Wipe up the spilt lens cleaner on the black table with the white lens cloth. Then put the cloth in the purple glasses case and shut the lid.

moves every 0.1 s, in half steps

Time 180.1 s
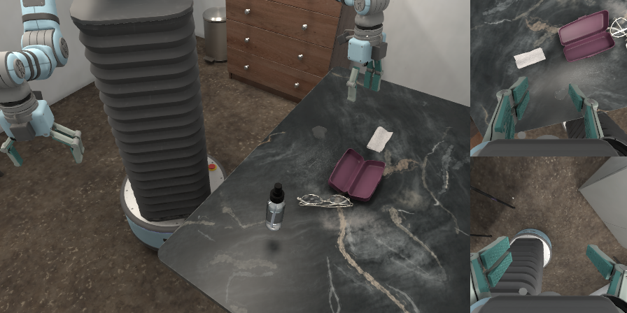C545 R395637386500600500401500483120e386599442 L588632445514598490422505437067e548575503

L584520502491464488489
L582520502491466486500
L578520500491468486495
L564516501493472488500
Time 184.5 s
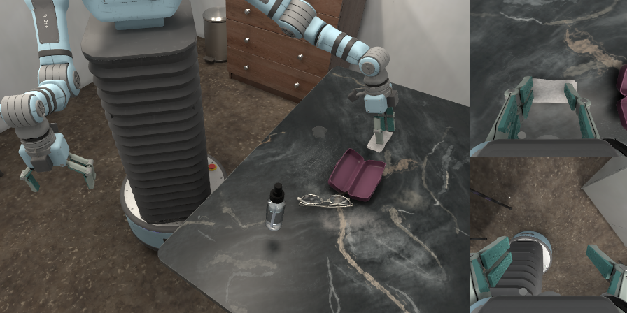C545 R395660386500600500401500483120e386622442 L611669444533593485445507417055e544600486

L500512500
L500512500
L500512500
L500510500
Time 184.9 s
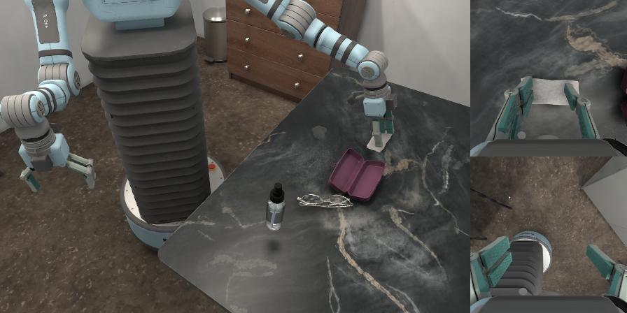C545 R395660386500600500401500483120e386622442 L611672444534593485445507417055e543600483

L500510500
L500500500
hold
hold
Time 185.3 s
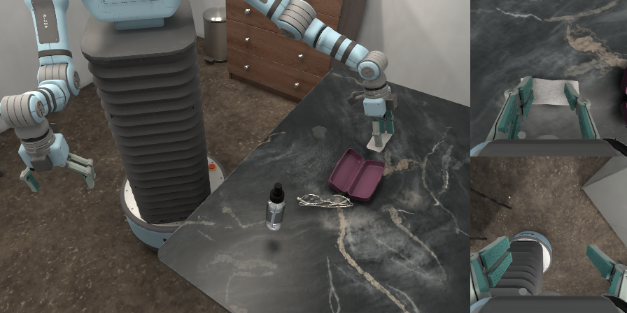C545 R395660386500600500401500483120e386622442 L611672444534593485445507417055e543600482

hold
L498500502
hold
hold
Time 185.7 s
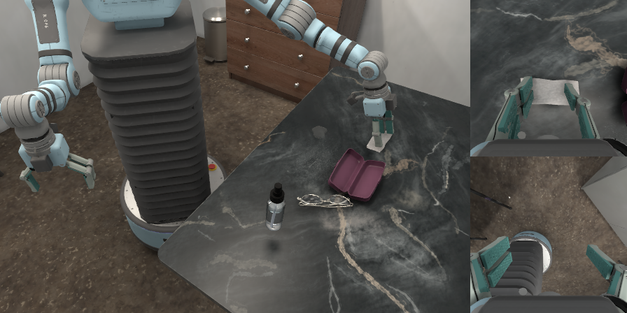C545 R395660386500600500401500483120e386622442 L611672444534593485445507417055e543600483

L500504500
L498506502
L492506508500500502500
L485506515502500506500
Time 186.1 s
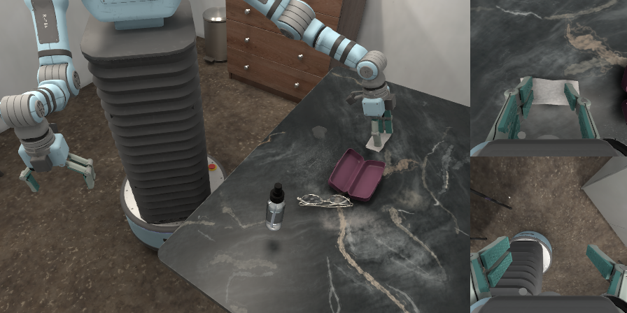C545 R395660386500600500401500483120e386622442 L610672445533593486445507417055e543601484

L475506525504502510500
L466506533505502512500
L460506538505502514500
L456504540505500516500
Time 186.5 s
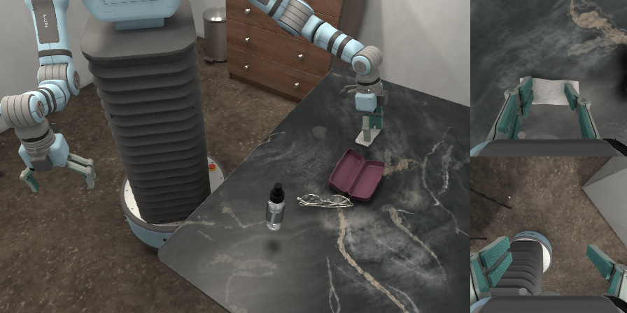C545 R395660386500600500401500483120e386622442 L603672451526596488444505417055e544603495

L456502540507500518500
L456500540507502518500
L456498540507502516500
L456498540507502516500
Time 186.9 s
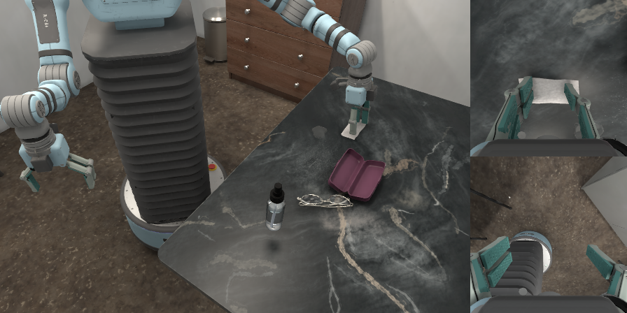C545 R395660386500600500401500483120e386622442 L595672459516598493443503418055e547601506

L456496540507500516500
L456500538507500516500
L456504534505502516500
L457506530505502514500
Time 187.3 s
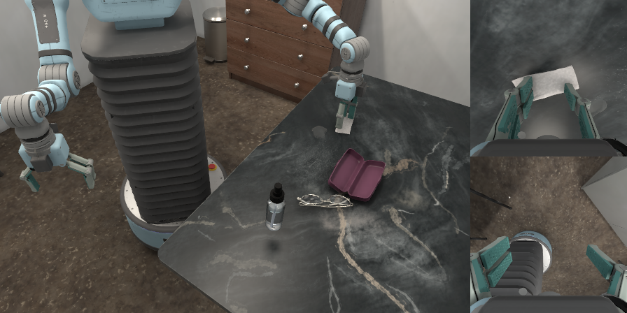C545 R395660386500600500401500483120e386622442 L586672466506600497442501418055e549596513

L459504526505500512500
L463506520504500510500
L471506515504500508500
L482504509
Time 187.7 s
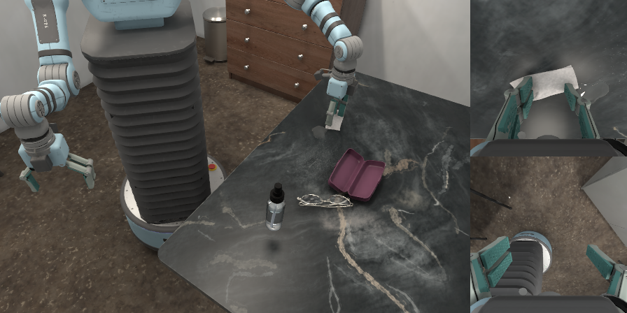C545 R395660386500600500401500483120e386622442 L579673470501600500442500418055e550593517

hold
hold
hold
hold
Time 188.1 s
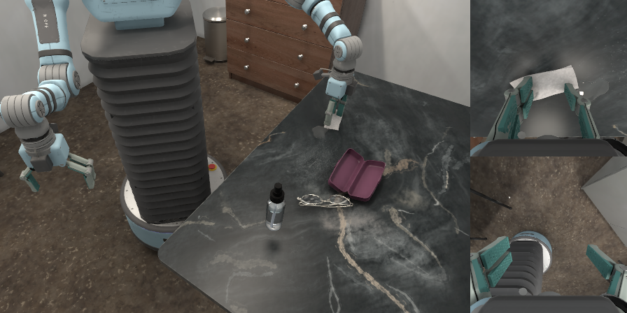C545 R395660386500600500401500483120e386622442 L579673470500600500442500418055e550592518

L496504500
L494504498500502502500
L490504494500506502500
L488504489500508500500
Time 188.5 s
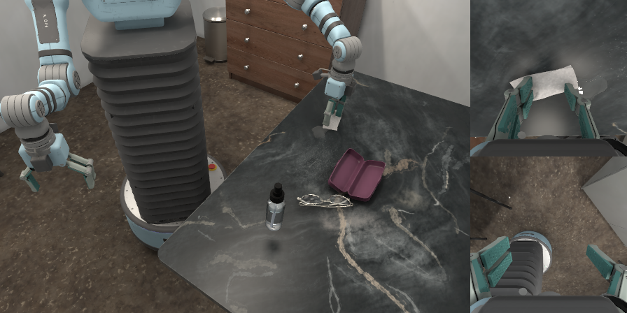C545 R395660386500600500401500483120e386622442 L578673469500600500440500420055e550593517

L487504487498508500500
L487504487498508500500
L486504489500508502500
L487504487500508502500
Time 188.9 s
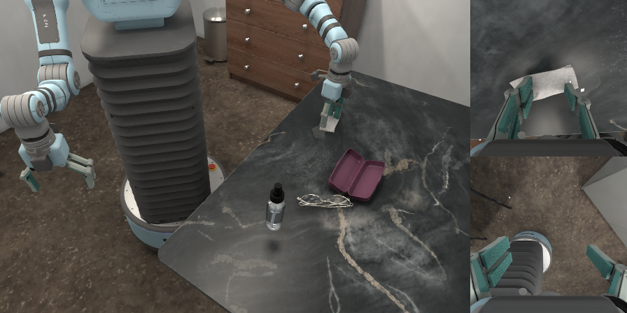C545 R395660386500600500401500483120e386622442 L575673467500600500436500423055e549594517

L487504487500508502500
L487504487498508500500
L487504487498508500500
L489504487500508500500
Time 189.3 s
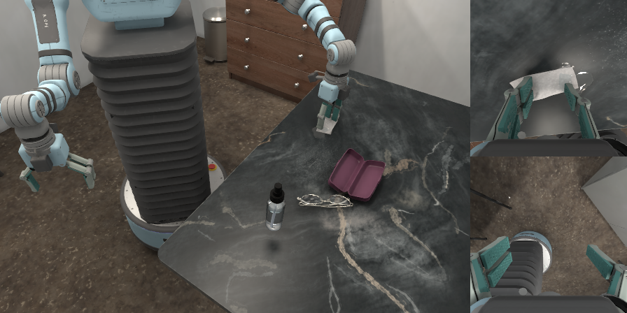C545 R395660386500600500401500483120e386622442 L573673464500600500432500427055e548596516

L487504487500508502500
L487504487500508502500
L487504487498508502500
L487504487498508502500
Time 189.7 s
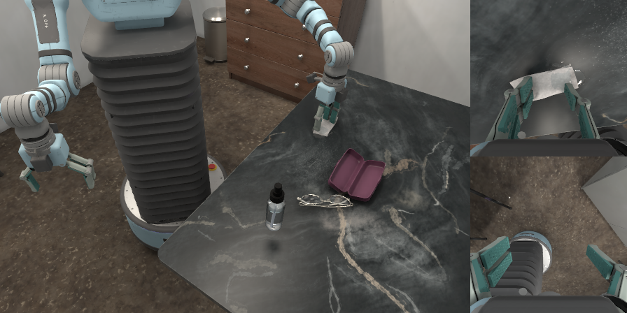C545 R395660386500600500401500483120e386622442 L570673462500600500428500431055e547599515

L487504487500508500500
L487504487500508500500
L487504485498508502500
L487504485498508502500
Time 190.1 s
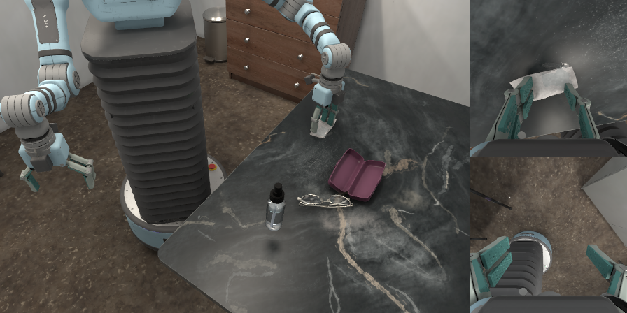C545 R395660386500600500401500483120e386622442 L568673460499600500424500435055e546601514

L487504487500508500500
L487504487500506500500
L485504483498504502500
L485504481
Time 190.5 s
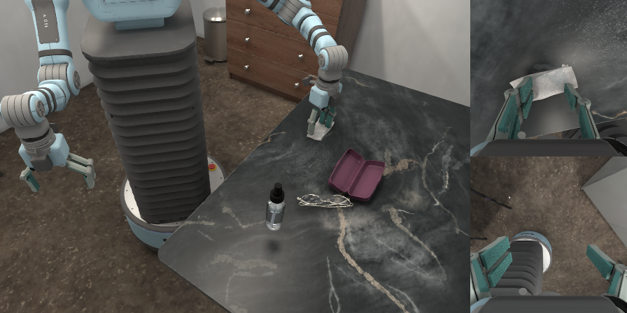C545 R395660386500600500401500483120e386622442 L565673457499600500421500438055e545603512

L485504481500502502500
L485504479
L485504479
L485504477
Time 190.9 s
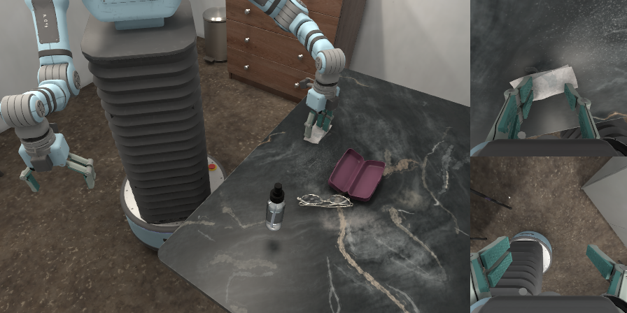C545 R395660386500600500401500483120e386622442 L562673453499600501421500439055e543607509

L485504477498500500500
L485504479
L485504479
L485504479
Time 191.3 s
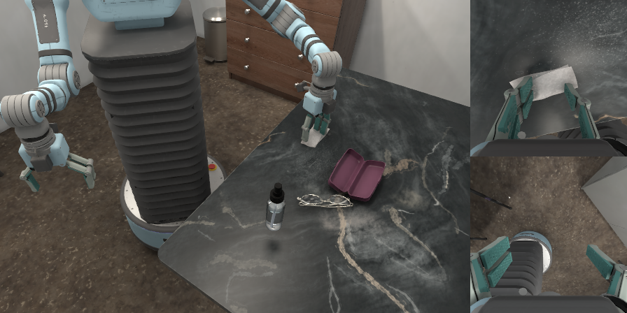C545 R395660386500600500401500483120e386622442 L560673449500600500421500439055e540610506

L485504479
L485504479
L485504479
L485504477
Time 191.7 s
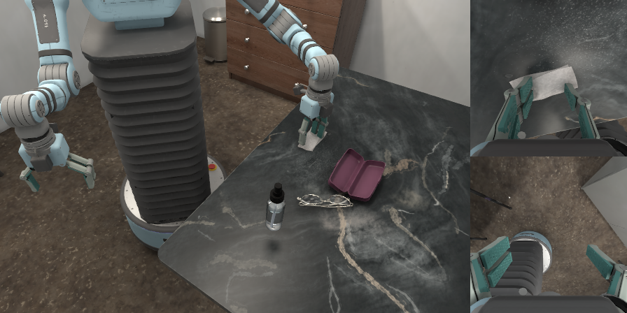C545 R395660386500600500401500483120e386622442 L557673445500600500421500439055e538613502

L483504475
L481504473
L479504469
L477504469
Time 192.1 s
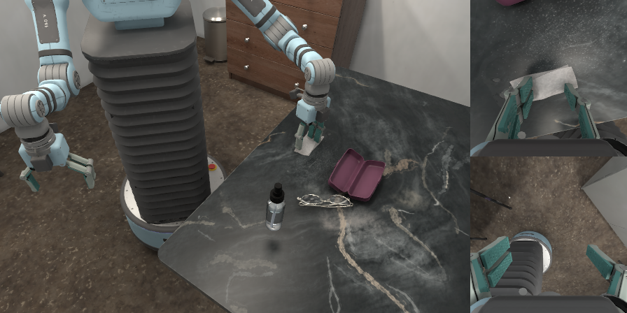C545 R395660386500600500401500483120e386622442 L553673440500600500421500439056e535616497

L475504467
L475504469
L477504469
L479504471
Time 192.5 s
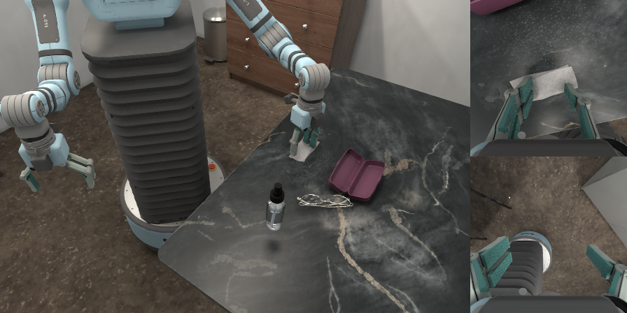C545 R395660386500600500401500483120e386622442 L549673434500600500421500439055e530619491

L485504477
L491504486
hold
hold
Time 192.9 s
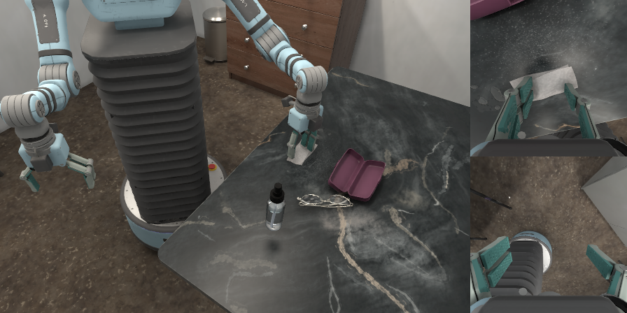C545 R395660386500600500401500483120e386622442 L547673431500600500421500439055e528620488

hold
L498496498500500502497
L498490496500496502490
L496490490500486500490
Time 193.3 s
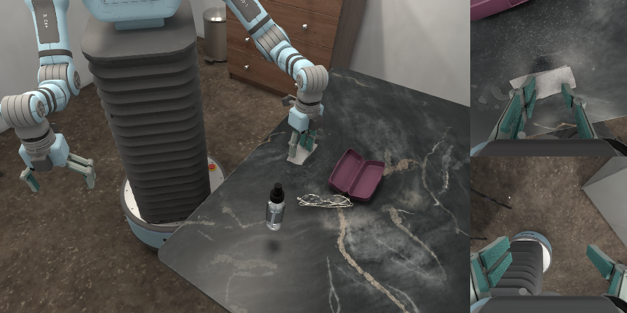C545 R395660386500600500401500483120e386622442 L547671431499600500422499437044e528619488

L493492482500478500484
L491496478500472500500
L491498476500468500484
L493502478500470498500
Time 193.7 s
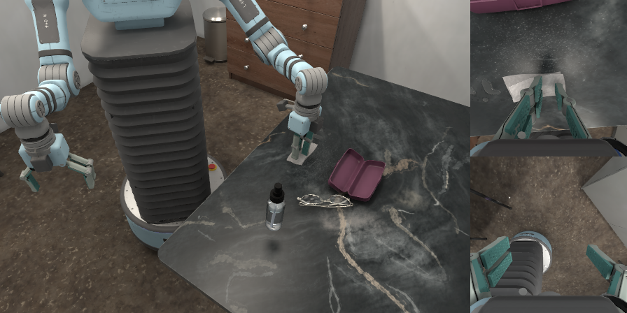C545 R395660386500600500401500483120e386622442 L546671426499600500437500423020e526619483

L493506482498476498500
L496508490498486500500
L498510496
L498506498500498500500
